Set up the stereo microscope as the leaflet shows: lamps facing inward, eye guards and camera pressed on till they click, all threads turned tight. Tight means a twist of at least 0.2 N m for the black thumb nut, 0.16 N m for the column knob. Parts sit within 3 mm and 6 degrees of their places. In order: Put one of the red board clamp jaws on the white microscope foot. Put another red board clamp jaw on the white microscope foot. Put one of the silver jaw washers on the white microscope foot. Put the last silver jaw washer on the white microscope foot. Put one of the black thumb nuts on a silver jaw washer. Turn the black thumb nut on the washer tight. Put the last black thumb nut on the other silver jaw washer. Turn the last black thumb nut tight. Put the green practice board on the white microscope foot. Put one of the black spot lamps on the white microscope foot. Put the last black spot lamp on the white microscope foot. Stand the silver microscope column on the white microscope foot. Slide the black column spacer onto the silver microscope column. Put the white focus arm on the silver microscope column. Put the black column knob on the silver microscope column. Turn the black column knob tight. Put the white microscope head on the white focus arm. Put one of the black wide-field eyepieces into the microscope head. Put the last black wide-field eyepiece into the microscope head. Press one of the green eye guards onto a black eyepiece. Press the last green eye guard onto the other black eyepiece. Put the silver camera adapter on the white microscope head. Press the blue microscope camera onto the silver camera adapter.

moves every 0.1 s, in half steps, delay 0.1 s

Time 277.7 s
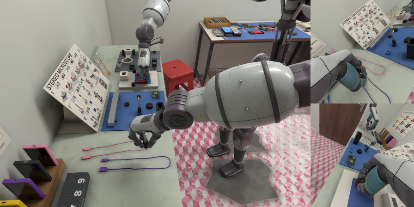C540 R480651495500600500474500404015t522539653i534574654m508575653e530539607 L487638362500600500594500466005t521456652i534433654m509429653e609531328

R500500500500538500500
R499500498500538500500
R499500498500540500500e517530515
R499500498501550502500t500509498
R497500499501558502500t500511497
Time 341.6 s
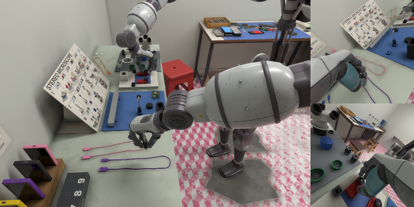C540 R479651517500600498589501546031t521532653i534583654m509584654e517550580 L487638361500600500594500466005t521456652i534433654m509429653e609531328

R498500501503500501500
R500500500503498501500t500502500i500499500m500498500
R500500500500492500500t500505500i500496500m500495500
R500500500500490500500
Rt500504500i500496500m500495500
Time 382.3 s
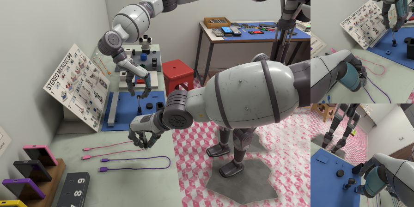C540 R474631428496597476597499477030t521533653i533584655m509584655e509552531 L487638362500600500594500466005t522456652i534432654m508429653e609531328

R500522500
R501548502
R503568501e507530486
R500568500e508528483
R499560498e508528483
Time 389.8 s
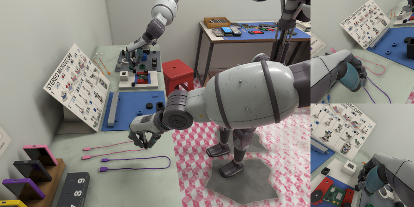C540 R461641520491599505401490506004t522545653i533571655m508567654e539550615 L487638362500600500594500466005t522456652i534432654m510429654e609531328

R497512521501522502500
R499508513503516501500t503522492i497482493m500494497
R502506506502510499500t503525490i497481492m500493496
R499504503t502519493i497484493m501496497
R498502501500502500500t502516494i496485494m501496498
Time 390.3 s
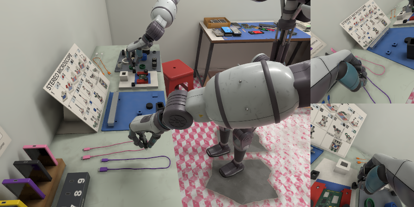C540 R460643525491599506403490522004t522545653i535571655m508567654e538552614 L487638362500600500594500466005t522456652i534432654m510429654e609531328

hold
hold
hold
R503502501498498504500
R504506502494498506500
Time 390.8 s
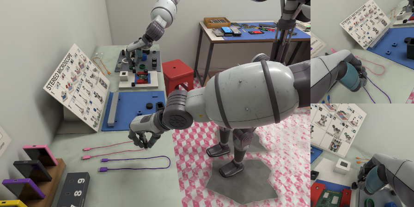C540 R460643524490599506403489522005t522544652i534571655m509568653e538552614 L487638362500600500594500466005t522456652i534432654m510429654e609531328

R505508504492498505500
R504508502492498505500
R504508502492498505500
R504508502493496507500
R502508503
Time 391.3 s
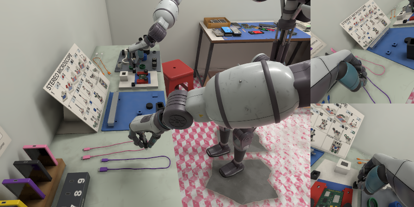C540 R461645525486599499403486521005t522544652i534571655m509568653e541553617 L487638362500600500594500466005t522456652i534432654m510429654e609531328

R502508503498500501500
R502506503m500497499
R505502504
R505502504502500499500
R503502505504500495500t501518494i496483493m500496498
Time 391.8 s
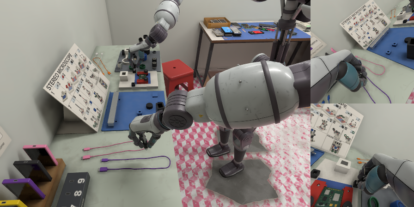C540 R462647526484599498403485521005t522544652i534571655m509568654e542554618 L487638361500600500594500466005t522456652i534432654m510429654e609531328

R500502500511500488500t502521493i496482493m500494498
R495504496518500484500t502523492i496480492m500493497
R493506493520500483500t502524491i496481492
R495508492515500486500i495480492m500493496e470496467
R497506495509500492500
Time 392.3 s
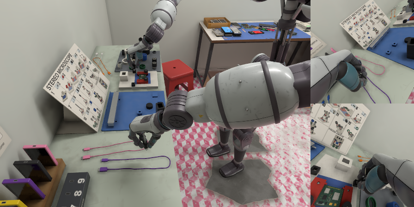C540 R461648525495599510402494520004t522545653i535571655m509568654e537553612 L487639361500600500594500466005t522456652i534432654m510429654e609531328

R497504495
hold
Rt501518494i496482493m500496498
Rt500516495i496483494m500497499
Ri496483493
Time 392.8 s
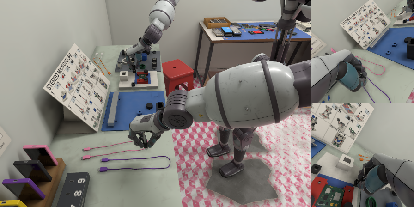C540 R460648524497599511402494519005t522544653i534571655m509568654e535553610 L487638362500600500594500466005t522456652i534432654m510429654e609531328

R500502500t500513496i497487495m500498499
R500508500t501505499i499496499m500499500
R501514502t501500500i500501500m500500499 Li497512495m498514493
R500512500i500501500m500501500
R500504500t500500499i500501500
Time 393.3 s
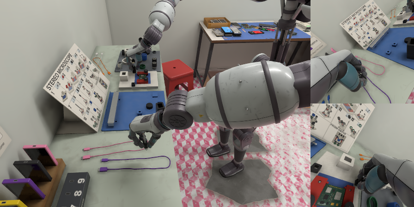C540 R460650524497599511402495520008t522543653i535573656m509568654e535554610 L487638362500600500594500466005t521456652i534432654m509429654e609531328

Rt500499499m500502500
Rt500497499i499502499m500504500
Rt500493500i500508499m500511500
Rt499490500i500513499m501515500
Rt499492501i499509500m501511501
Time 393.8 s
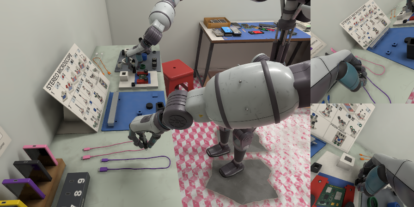C540 R460650524497599511402495519024t522536653i535581655m509579654e535554610 L487638362500600500594500466005t521456652i534432654m509429654e609531328

Rt499497501i499503500m500505501
R500496500i499498500m500500501
R500476500t500501500
R500456500
R500446500
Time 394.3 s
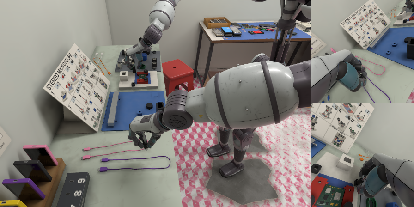C540 R460647524497599511402494519030t521533653i534583655m509583655e535554610 L487638362500600500594500466005t521456652i534432654m509429654e609531328

R500446500
R500446500e501474509
R498444501
R500446500
R500450500
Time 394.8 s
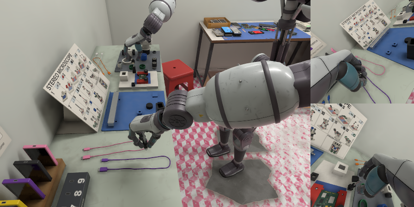C540 R460632524496599511402494519030t521533653i534583655m509583655e536548613 L487638362500600500594500466005t521456652i534432654m509429654e609531328

R500468500
hold
hold
hold
R496488509500490500500 L495488525498496501500
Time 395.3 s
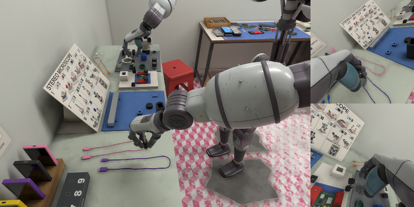C540 R460627524497599511402495519030t521533653i534583655m509583655e537546614 L487638362500600500594500466005t521456652i534432654m509429654e609531328

R493480523497480499500 L488478552497492499500
R488478541497472499500 L481476586496488500500e468484516
R485486555496468498500 L480486606496484500500e464504521
R482492561494464499500 L479496616496484500500e453512527
R479492561494462499500 L475494613496484500500e447512532
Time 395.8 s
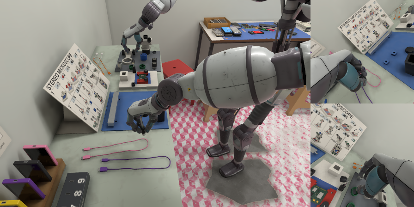C540 R458623533496599509400496498030t521533653i534583655m509583655e544541623 L483635380500600498597499475005t521456652i534432654m509429654e603528331

R481498560495462496500 L479504613496482500500e441522538
R479500561495464496500 L478504611496482500500e439524542
R479498561493464497500 L475496613496484500500e434520549
R482504564495464496500 L478504614494484499500e430524557
R479506563496464498500 L478506614494484499500e428522565
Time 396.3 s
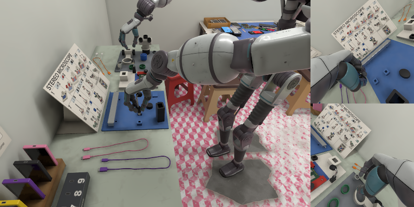C540 R453623548496600504407498464030t521533653i534583655m509583655e556536633 L477635410501600494600498491005t521456652i534432654m509429654e587533342

R478506562496462498500 L476504615496484500500e426520571
R479510561497462495500 L477506612496484500500e426520578
R480514558497464495500 L479510613494484499500e428520584
R482514550496470498500 L477506612494484499500e431518592
R485518540499474498500 L478510614494482499500e432520598
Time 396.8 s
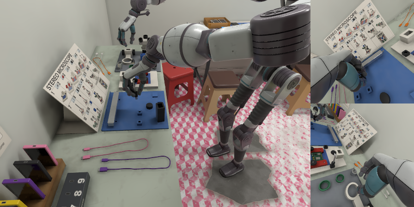C540 R447625565499600501425499434030t521533653i534583655m509583655e559535636 L471636442504599490600497508005t521456652i534432654m509429654e564539366

R491518527499478498500 L477510612494482499500e437522602
R495514518499484498500 L477510612494484499500e443522608
R496510509499492498500 L477512612496484500500e448520612
R498506504500496500500 L479514608496484500500e454522615
L483516596494486499500e464524606
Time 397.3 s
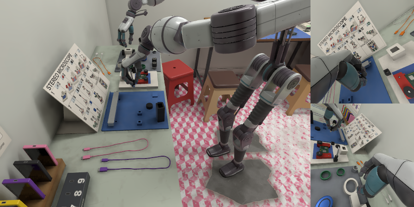C540 R446629569500600500434500425030t521533653i534583655m509583655e558537634 L465639469506599487597497522005t521456652i534432654m509429654e552544389

L483514582497488499500e475520594
L488518560497492499500e484522572
L490514540498494501500e495530548
L496514524e502536525
L498508511498498501500e503528512
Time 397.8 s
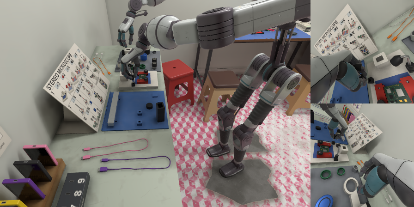C540 R446629569499600500434500425030t521533653i534583655m509583655e557537634 L462643487509598485595496531005t521456652i534432654m509429654e546553412

L499504503
hold
hold
hold
hold
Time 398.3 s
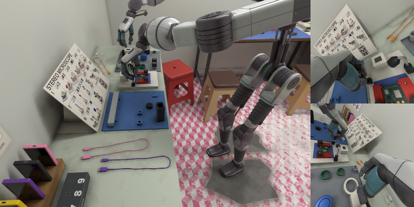C540 R446629569499600500434500425030t521533653i534583655m509583655e557537634 L462644487509598484595496532005t521456652i534432654m509429654e546554413

hold
L500508500e504512502
L500516500498502501500e507524503
L501518502e507530503
L501512502498502501500e507528503
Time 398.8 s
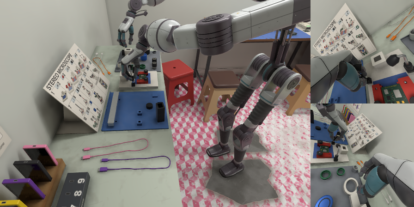C540 R446629569499600500434500425030t521533653i534583655m509583655e557537634 L462646487509598484595497531005t521456652i534432654m509429654e547557413

L497506502e505522504
L495502503e506522506
L496504505502500503500e508524502
R500500500 L498504504506500506500e509524492
L502502499510500512500e514522470
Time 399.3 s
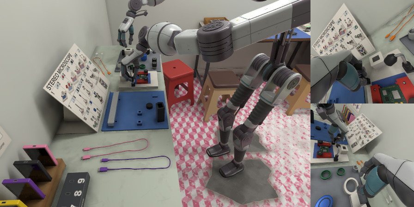C540 R446629569499600500434499425030t521533653i534583655m509583655e557537634 L461647488507599485595498531005t521456652i534432654m509429653e549564413

L506504494516500518500
L507506493516500518500
L507508493513500513500
L506508494508500509500
L504506495
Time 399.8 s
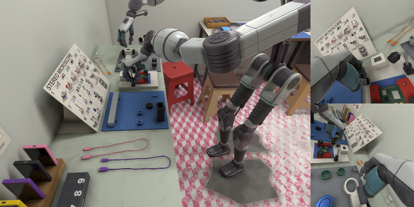C540 R446629569499600500434500425030t521533653i534583655m509583655e557537634 L462648487495600495595506531005t521456652i534432654m509429653e553568404

hold
hold
hold
hold
L500508500t502483494i498510496m500511494
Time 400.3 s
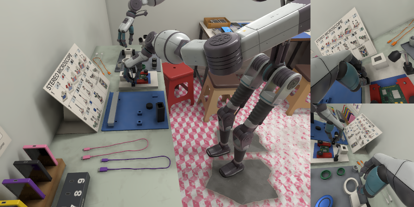C540 R446629569499600500434500425030t521533653i534583655m509583655e557537634 L463649486494600496595507531005t521456652i534432654m509429653e554569402

L500516500t501494499i499503499m500504499
Lt500501500i500499500m499500500
Lm499499500
Li500499500m500499500
Lt500500499i500499500m501499500
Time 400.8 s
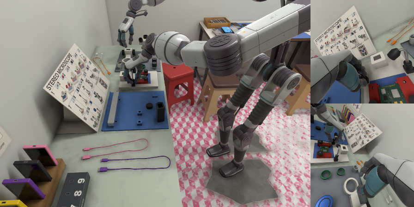C540 R446629569499600500434500425030t521533653i534583655m509583655e557537634 L463651486494600496595507531009t521458652i534430655m508427654e554571403

Lt500502500i499497500m501497500
Lt500507500i500490500m500492500
Lt500512501i500486500m500488500
Lt500508501i500489500m500492501
Lt500503501i500495500m500497501
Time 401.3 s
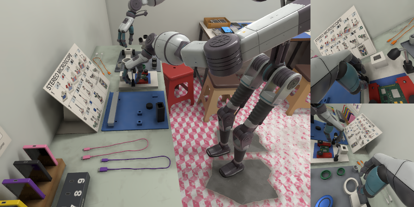C540 R446629569499600500434500425030t521533653i534583655m509583655e557537634 L463651486494600496595507531031t521468653i534417655m509416654e554571403

L500496500t500499500
L500478500i500501500e494482494
L500456500
L500444500
L501446502
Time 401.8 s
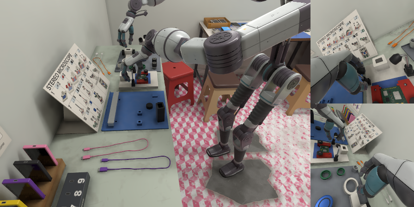C540 R446629569499600500434500425030t521533653i534583655m509583655e557537634 L463643486493600496595508531030t521467653i534417655m509416655e553566401

L501446502e492470491
L500446500e492468491
L498444501e493468493
L500450500
L500468500
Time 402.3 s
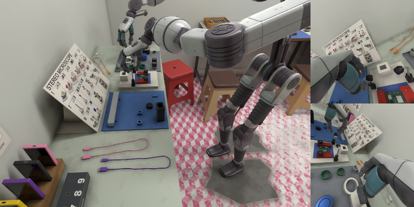C540 R446629569499600500434500425030t521533653i534583655m509583655e557537634 L463630486493600496595508531030t521467653i534417655m509416655e552560399

hold
hold
hold
R499492472500504500500t500498500i500501500m500502500 L518488484498506504500
R499488443500510500500t500495500i500505500m500505500 L541476467498510508500
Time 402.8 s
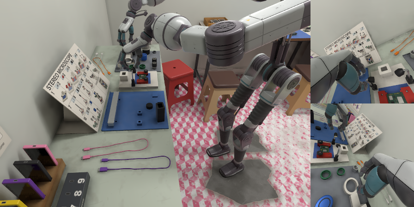C540 R446629568500600500433500426031t521532653i534583655m509583655e557537634 L464627486493600495595508529030t521467653i534417655m509416655e552558396

R498490411500516500500t500494500i500506500m500506500 L563476443498514511500e535484406
R496496393500520500500 L578486429498518511500e549484391
R497504383501520502500 L585494422499522513500e562488382
R495508385501520502500 L585496422499522513500e573492384
R496512386498520501500 L585500422499520513500e581496389
